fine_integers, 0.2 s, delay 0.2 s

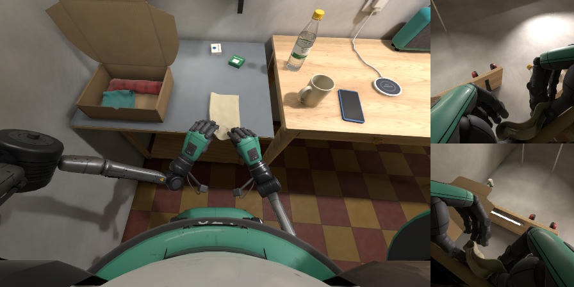R 434 -58 18, 81 42 -41, 36 19 91, 0, tips 15 37 125, 20 51 126, 4 52 126, -12 47 122, -28 49 110. L 441 5 28, 76 -51 -40, -33 23 -92, 29, tips 15 -25 124, 21 -69 125, 4 -69 126, -13 -66 122, -28 -68 109. Base. Head 0 55. Camera 129 0 543, 46 0 -89, 0 -100 0
43364,-5842,1843,11636,19234,12473,0,1507,3732,12536,2038,5120,12586,404,5196,12601,-1226,4704,12163,-2762,4931,10952,44099,538,2795,-10607,20047,-13050,2896,1482,-2474,12420,2090,-6869,12526,414,-6870,12565,-1264,-6639,12158,-2773,-6834,10915,0,0,0,12,9592

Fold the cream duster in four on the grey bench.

43341,-5850,1865,11633,19236,12469,0,1822,7021,11046,1927,3229,11726,471,4241,12091,-1226,4716,12156,-2755,4926,10952,44090,613,3492,-10599,20055,-13046,2924,1548,-2464,12403,2086,-6867,12522,415,-6969,12547,-1262,-6974,12207,-2770,-7183,10916,-10,-1,0,12,9588
